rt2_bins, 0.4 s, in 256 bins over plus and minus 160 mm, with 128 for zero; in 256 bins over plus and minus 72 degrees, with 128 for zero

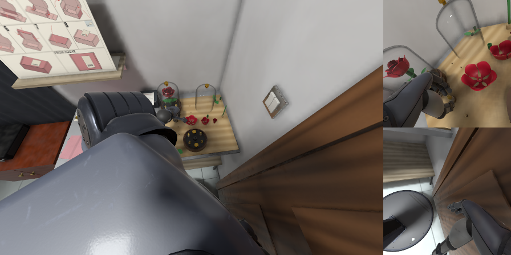R 153 -164 808, -43 0 -90, 89 15 -43, 96, tips 15 -12 123, 21 106 124, 4 106 125, -13 107 122, -28 104 102. L 314 475 838, 7 6 -100, -79 -61 -9, 19, tips 15 -30 124, 24 -64 125, 6 -64 125, -10 -40 66, -21 -39 59. Base. Head 51 60. Camera 92 52 1537, 31 38 -87, 77 -63 0

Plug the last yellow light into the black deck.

0 128 128 128 128 128 128 0 128 128 128 128 128 128 128 128 128 128 128 128 128 128 128 128 128 127 128 128 128 223 128 125 128 128 131 128 128 131 128 128 128 128 128 128 128 128 128 128 128 128
